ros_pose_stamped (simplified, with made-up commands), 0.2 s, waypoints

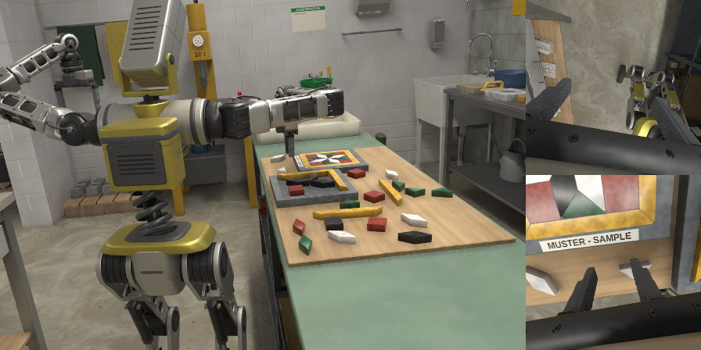R 461 -332 945, -1 0 -100, -97 -26 1, 47. L 281 339 1179, 0 0 -100, 0 -100 0, 110. Base. Camera -1105 -437 1368, 94 13 -31, 11 -99 -8
right_pose: {position: {x: 0.4614, y: -0.3318, z: 0.9452}, orientation: {x: 0.792, y: -0.610, z: -0.004, w: 0.003}}
right_gripper: {position: 0.0468}
left_pose: {position: {x: 0.2809, y: 0.3393, z: 1.1792}, orientation: {x: -1.000, y: 0.000, z: -0.001, w: 0.000}}
left_gripper: {position: 0.1100}
base: {forward: 0.0000, left: 0.0000, turn_left: 0.000}

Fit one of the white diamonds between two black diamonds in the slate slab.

right_pose: {position: {x: 0.5080, y: -0.3126, z: 0.9432}, orientation: {x: 0.797, y: -0.604, z: -0.001, w: -0.002}}
left_pose: {position: {x: 0.2808, y: 0.3391, z: 1.1790}, orientation: {x: -1.000, y: 0.000, z: -0.001, w: 0.000}}
